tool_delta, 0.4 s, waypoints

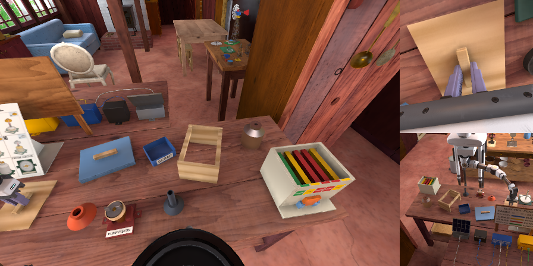R -645 577 231, 0 100 0, -100 0 -9, 16. Base. Camera 599, 0 70 71, 100 0 0

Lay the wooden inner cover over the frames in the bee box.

R500499443500500500494 B500500500
